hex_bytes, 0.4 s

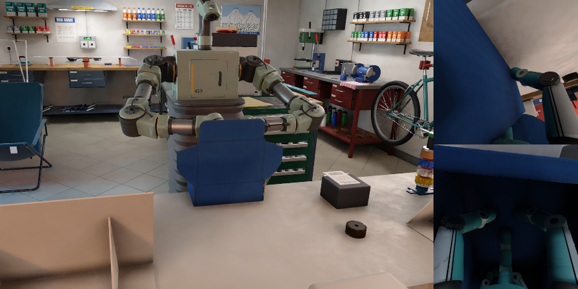R 0 527 1099, 0 100 -1, 22 1 97, 34, tips 0 -25 145, 21 12 145, -21 12 145. L 155 518 1113, 15 81 -57, 94 6 33, 8, tips 0 15 145, 10 -6 143, -5 -7 142. Base. Camera 1393, 1 30 95, 100 -2 0

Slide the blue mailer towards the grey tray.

6916857F18027F57B49B78007E68098108098077E281080A67687D9007E17F47C0FFF800800800800800800800800800800800800
